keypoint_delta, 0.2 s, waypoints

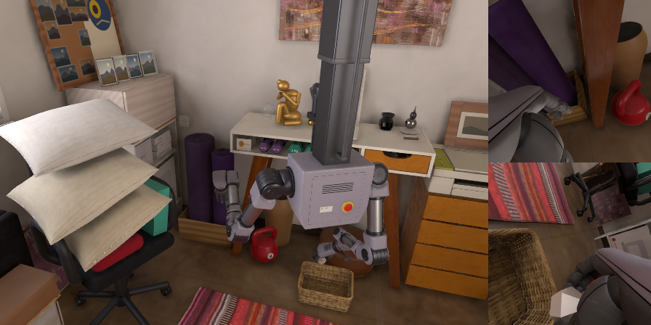R 447 1312 1531, -3 89 45, -100 0 -6, 37, tips 15 20 124, 23 71 125, 5 72 125, -12 42 56, -28 40 51. L -82 1025 1640, 14 98 -17, 5 -18 -98, 96, tips 15 12 123, 26 -105 124, 5 -106 125, -16 -106 122, -40 -102 103. Base. Camera 1534, 0 42 91, 100 -1 0

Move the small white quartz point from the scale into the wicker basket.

R500521500485500499515500501t501516496i499492498m500491497r500500500l500500501 L500521500
